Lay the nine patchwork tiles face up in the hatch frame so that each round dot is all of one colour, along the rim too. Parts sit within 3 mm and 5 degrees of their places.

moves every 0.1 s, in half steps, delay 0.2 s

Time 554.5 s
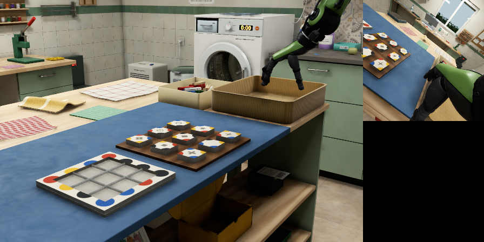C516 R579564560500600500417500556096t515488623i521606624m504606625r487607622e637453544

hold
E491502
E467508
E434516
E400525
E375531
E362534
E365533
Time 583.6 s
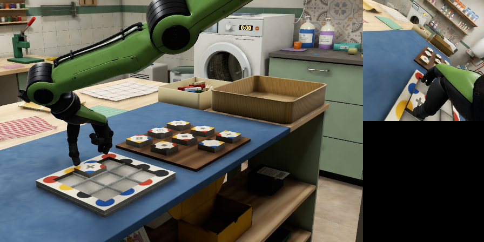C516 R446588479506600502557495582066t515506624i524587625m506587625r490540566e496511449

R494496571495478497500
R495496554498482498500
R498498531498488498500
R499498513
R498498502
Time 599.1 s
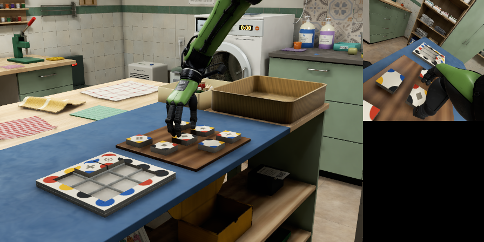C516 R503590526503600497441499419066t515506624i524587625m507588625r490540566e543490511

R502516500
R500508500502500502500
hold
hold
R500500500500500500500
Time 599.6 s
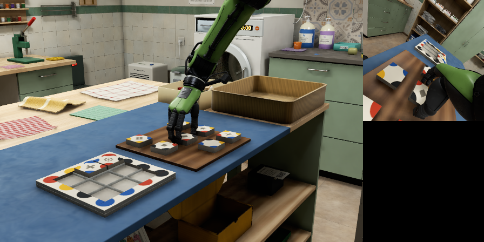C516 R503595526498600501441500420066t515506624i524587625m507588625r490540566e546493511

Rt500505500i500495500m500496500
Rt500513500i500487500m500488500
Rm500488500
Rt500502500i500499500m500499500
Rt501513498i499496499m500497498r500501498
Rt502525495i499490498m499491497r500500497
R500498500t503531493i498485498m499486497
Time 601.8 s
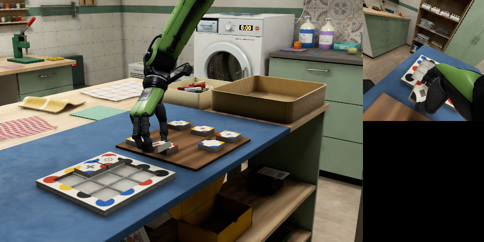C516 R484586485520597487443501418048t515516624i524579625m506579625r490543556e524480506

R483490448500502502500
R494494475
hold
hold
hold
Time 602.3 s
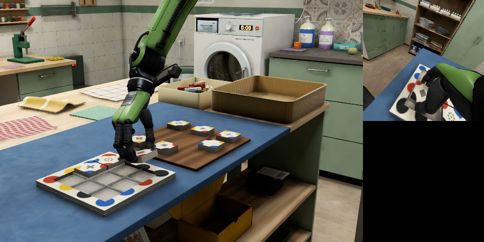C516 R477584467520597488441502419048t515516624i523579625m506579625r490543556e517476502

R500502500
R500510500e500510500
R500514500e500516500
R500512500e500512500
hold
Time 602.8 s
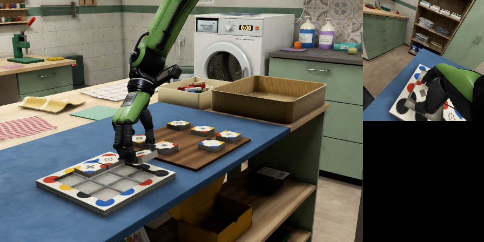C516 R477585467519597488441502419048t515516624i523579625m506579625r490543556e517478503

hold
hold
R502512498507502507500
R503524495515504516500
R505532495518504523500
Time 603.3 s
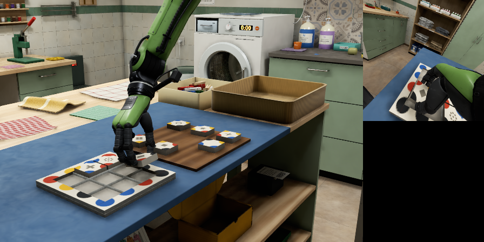C516 R477586467519597489441502419048t515516624i523579625m506579625r490543556e517479503

R508530497516502526500
R510524496512500520500
R508516497506500513500
hold
R500502498500500502500
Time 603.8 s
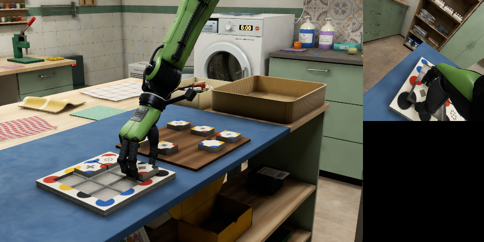C516 R478594466501600501439501421048t515516624i523579625m506579625r490543556e524484506

hold
hold
Rt501523495i499487498m500489497
Rt500508499i500496499m500496499
Rt500499500i500501500m500501500
R500500500t500498500i500502500m500502500
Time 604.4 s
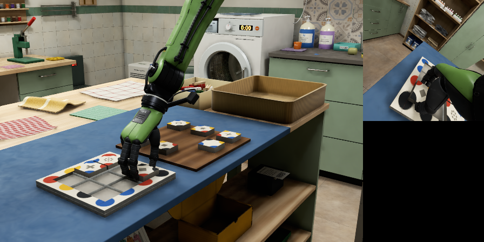C516 R478594466499600501439501421048t514515624i523579625m506579625r490543556e526485506

Rt500498500i500503500m500503500
Rt500497500i500504500m500504500
Rt501491500i500507500m500507500r500498504
Rt501493500i500505500m500505500r500499505
Rt500496500r500499505
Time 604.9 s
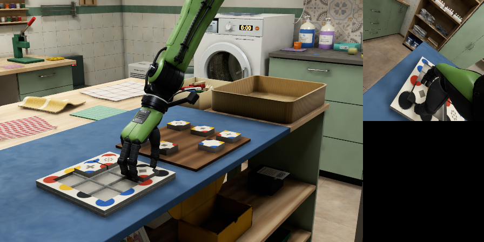C516 R478594466499600501439501421060t515510624i524585625m506585625r490542556e526485506

Rr500499506
R500498500
R498490500497500492500t500501500r500499504
R496480503491500483500
R492474513486498478500
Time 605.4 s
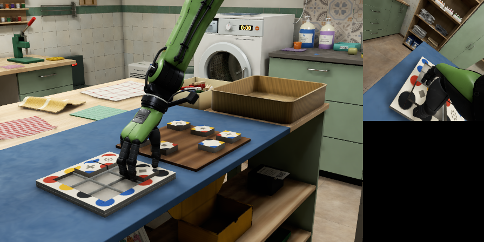C516 R478594466500600501439501421067t515506624i524587625m506588625r490540564e526485506

R490472526486498476500
R488474547489498484500
R486480563492498491500
R485482578
R484478588
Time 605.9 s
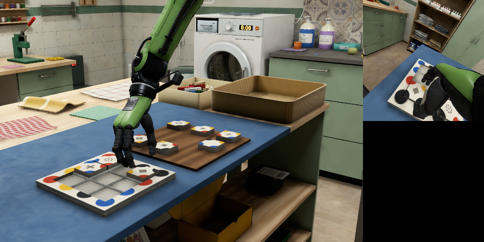C516 R476587475517598491440503420066t515506624i524587625m506588625r490540566e519480504

R484472600500500502500
R486466608501500504500
R489460613501502506500
R494458612503504508500
R497458604506504509500
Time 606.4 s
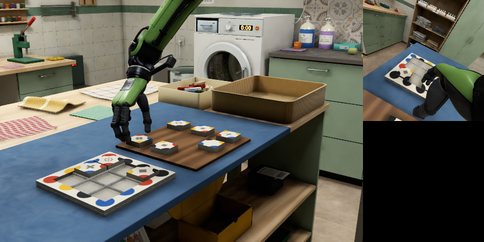C516 R472581498515598490440501420066t515506624i524587625m506588625r490540566e521481504

R499462589506506509500
R501470565506504509500
R501480542503504506500
R499490520503502504500
hold
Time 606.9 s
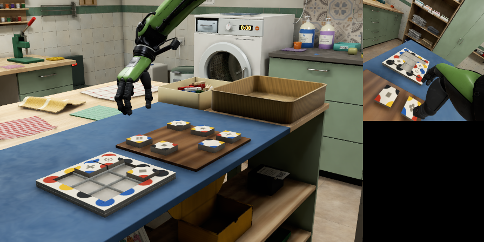C516 R471571521507600493437499422066t515506624i524587625m506588625r490540566e524484506

R500500500
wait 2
R502510500e500510500
R500526498e500526500
R500542500e500540500
R498552500e500548500
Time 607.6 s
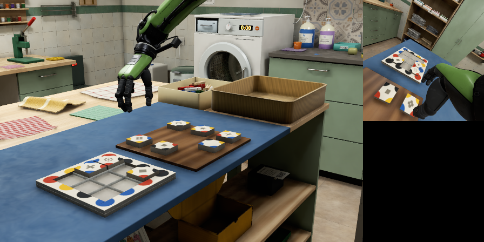C516 R471572522506600494437499423066t515506624i524587625m506588625r490540566e524486506

R500556500e502548502
R500554500e502548500
R500542500e500546500
R498526500e496536499
R498510500e498516498
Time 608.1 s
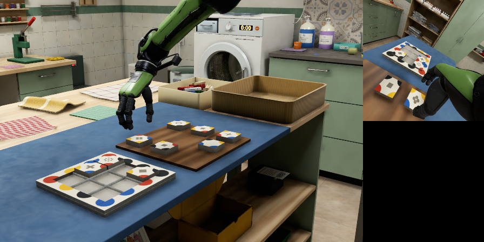C516 R471584522506600494436499423066t515506624i524587625m506588625r490540566e525497506

Re500504500
hold
hold
hold
R502512500502500502500
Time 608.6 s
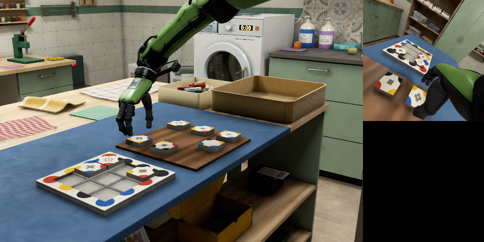C516 R471587522506600494437499423066t515506624i524587625m506588625r490540566e524501506

R502524498505500505500
R502530498507500507500
R502528498507500507500
R502522500505500505500
R500514500503500504500
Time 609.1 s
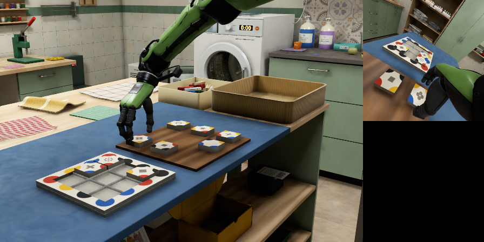C516 R471591522503600497437500423066t515506624i524587625m506588625r490540566e526502506

R500508500502500502500
hold
hold
hold
Rt500509500i500491500m500492500
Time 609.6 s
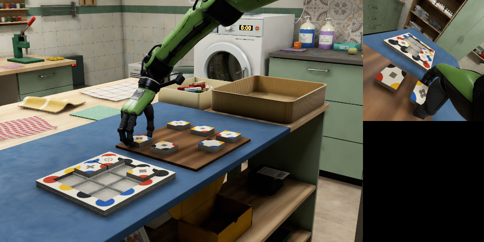C516 R471595522500600500437500423066t515506624i524587625m506588625r490540566e527503507

Rt500512500i500487500m500488500
Rt500512500i500488500m500488500
Rt500503500i500499500m500499500
Rt501515498i499496500m500497499r500500498
Rt502527494i499490498m500491497r500500497
Rt503531493i499486498m500487497
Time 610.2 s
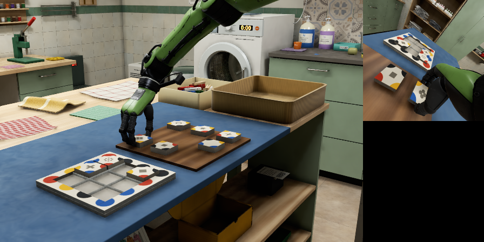C516 R471595522500600500437500423051t515513625i524578625m506579626r490540566e527503507

Rt503532492i499481497m499483496r500500497
Rr500500497
hold
Rr500501497
hold
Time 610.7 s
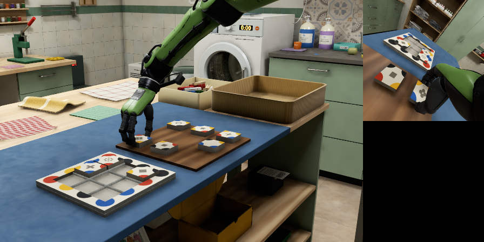C516 R471595522500600500437500423048t515516624i524578626m506579625r490540561e527503507

hold
R500496500t502531492i498484497m500485496r500501498
R500482500e500484500
R500464500e500466500
R500450498t503530493m500486496r500501499e498454500
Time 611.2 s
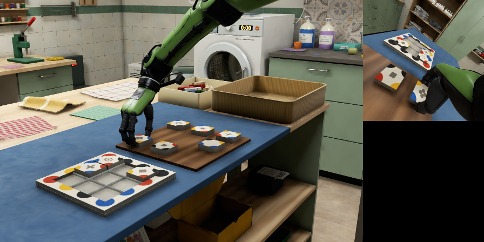C516 R471594522501600500437500423048t515515624i524578626m506579625r490542557e527502506

R502442498e498452498
R502440498e498450498
R502448498e498452500
R502460498t502529493e502456502
R504476497i499485497e504470501
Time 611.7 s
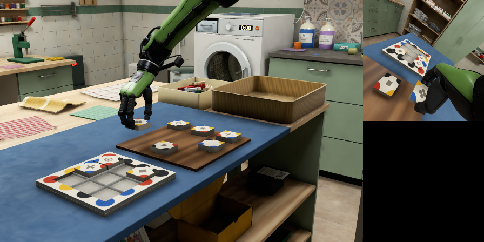C516 R471580522501600499437500422048t515515624i524578626m507579625r490543556e526489506

hold
hold
hold
hold
R498500498500502500500
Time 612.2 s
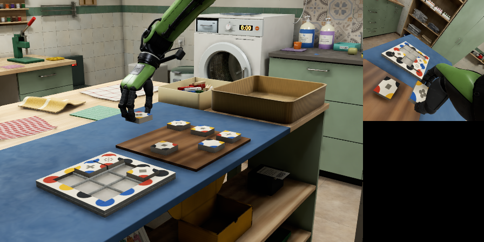C516 R471577522500600500437500423048t515515624i524578625m507579625r490543556e527486507

R488504488500506500500
R475510472500512498500
R460516452499520496500
R447522436500528498500
R436528417500538500500
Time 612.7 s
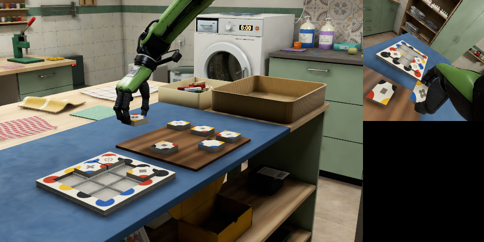C516 R467580517502600499430501428048t515515624i524578625m507579625r490543556e525485506

R431530400501546504500
R436528393502554510500
R445522392503558516500
R462516395501560520500
R477506398500562524500
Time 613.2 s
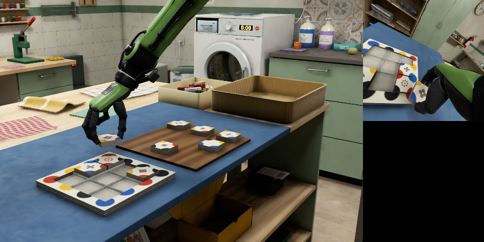C516 R451587492496600500407497463048t515515624i524578625m507579625r490543556e522485504

R487500401500566524500
R492496402497568521500
R491498398496574511500
R485498397494578499500
R483496401492574487500t503529493
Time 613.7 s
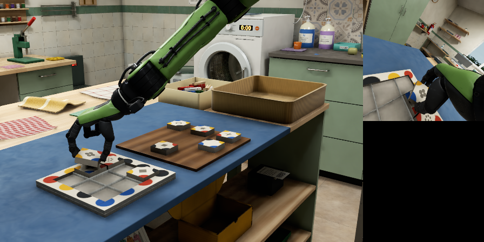C516 R447587470481598505403481515048t515515624i524578625m507578625r490543556e530501502

R486494415489564482500
R492494439491548481500
R495492460493532485500
R499494482497516492500
R501498494
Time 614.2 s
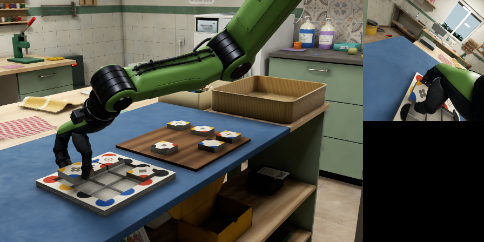C516 R444586448497600505425495565048t515515624i524578625m507578625r490543556e527530474

hold
hold
B496500502
B485500506
B469500515
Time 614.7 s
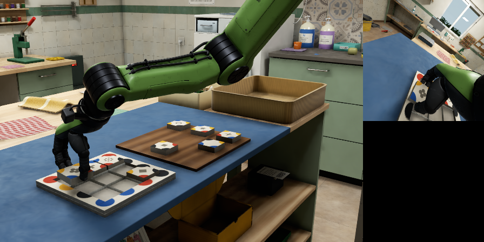C516 R444586447499600504428497569048t515515624i524578625m507578625r490543556e526532469

B455499527
R509492505 B445498534
R506494499 B442497534
B446497532
B455497526
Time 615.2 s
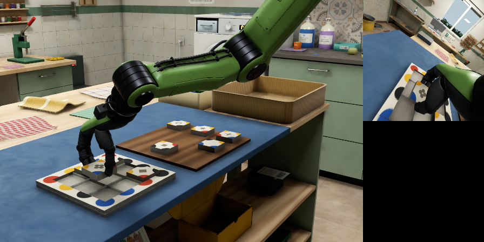C516 R458586452499600504424497565048t515515624i524578625m507578625r490543556e536532477

B468498518
R496502498 B485498510
hold
hold
hold
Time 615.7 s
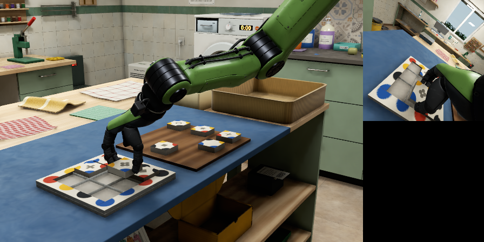C516 R470585453498600503420497560048t515515624i524578625m507578625r490543556e547532484

hold
R504498504500500500500
hold
hold
hold
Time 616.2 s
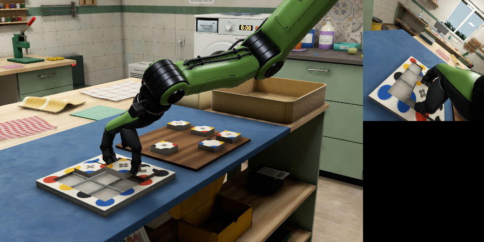C516 R469586453499600504420497560048t515515624i524578625m507578625r490543556e547532484

hold
hold
R500512506500502498500 B500500500
R499528510500502496500
R498536508498502496500
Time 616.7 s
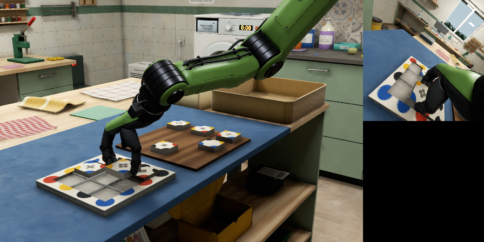C516 R469586453499600504420497560048t515515624i524578625m507578625r490543556e547532484

R500534504
R502524500496500500500
R504514500
R502506500
hold
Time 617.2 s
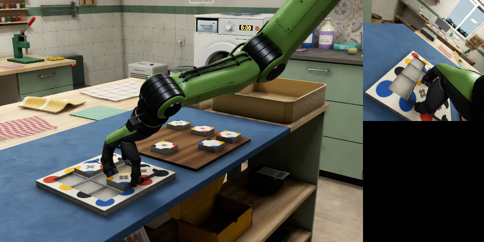C516 R469594454501600501421500561048t515515624i524578625m507578625r490543556e548533482

Rt504530493m499486497
hold
R500502500500500500500t503523496i499488499m499489498
Rt501508499i500496500m500496499
Rt500499500i500501500m501500500
Rt500497500i500502500m501502500
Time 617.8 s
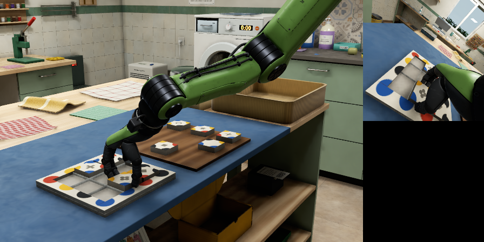C516 R469594454501600501421500561048t515515624i524579625m506579626r490543556e548533482

Rt500496500i500503500m500503500
Rt501495500i500503500m500503500
Rt502489500i500508500m500508500r500498504
Rt502488500i500505500m500505500r500498506
Rt502489500r500498507
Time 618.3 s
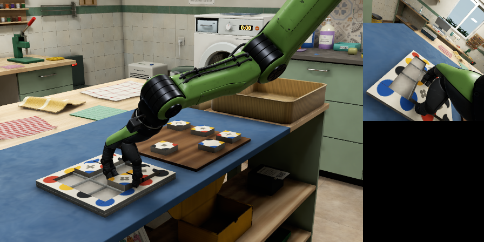C516 R469594454501600501421500561054t514514624i524583626m507583626r490543556e548533482

Rt501492500r500499505
Rr500500504
R502492502502500500500t501497500
R502482504t501500500
R501474510504496504500t500503500
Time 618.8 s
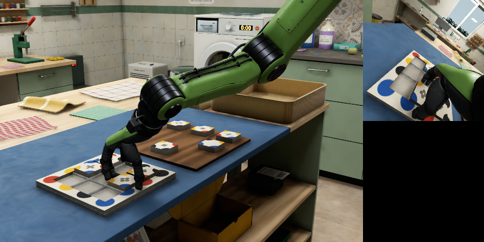C516 R469594454501600501421500561071t516502624i524588626m507588626r490540565e548533482

R501474520506488508500t499505500
R504482534505476514500
R507492550505466518500t499503500
R514496563505454520500
R516496569503444516500
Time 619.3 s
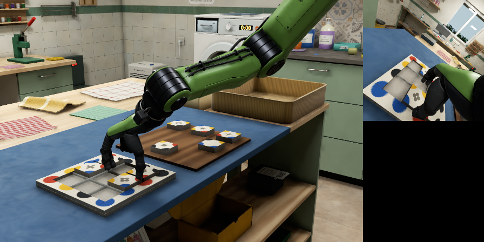C516 R469589458495600505416493554068t515505624i524588626m507588626r490541566e549530490

R518498571503440510500
R516500573502440500500
R514504573499442490500
R512508571497444482500
R514508571497448478500
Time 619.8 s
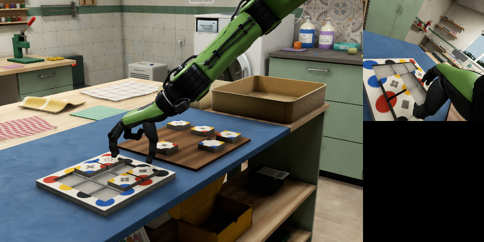C516 R472589477483599501401483504067t515506624i524588626m507588626r490541566e548500518

R518504575497452476500
R526500579497454476500
R535498582495456480500
R547496586493458484500
R559496589491462488500
